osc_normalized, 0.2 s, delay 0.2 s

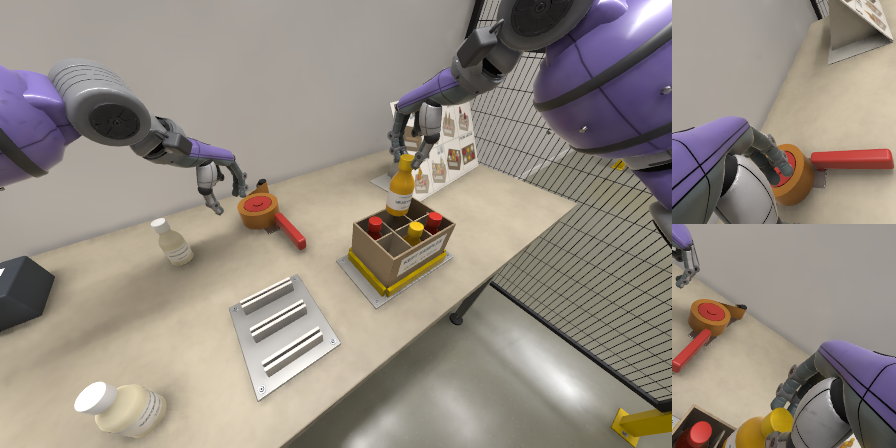R 536 -186 248, 0 0 -100, 92 40 0, 18, tips 15 29 124, 24 63 125, 6 62 125, -10 43 56. L 578 154 160, 0 0 -100, -91 41 0, 47, tips 15 -16 124, 24 -78 125, 6 -78 125, -10 -40 66. Base. Head -7 41. Camera 182 -11 419, 75 -10 -66, -13 -99 0

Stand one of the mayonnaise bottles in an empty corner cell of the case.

[0.001, -0.002, 0.002, 0.000, 0.000, 0.000, 0.92, 0.000, 0.000, 0.000, 0.000, 0.000, 0.000, 0.000, 0.000, 0.000, 0.000, 0.000, 0.000, -0.008, 0.291, -0.002, -0.002, -0.004, 0.148, 0.02, 0.000, 0.000, 0.000, 0.000, 0.000, 0.000, 0.000, 0.000, 0.000, 0.000, 0.000, 0.000, 0.000, 0.000, 0.000, 0.000, 0.000]
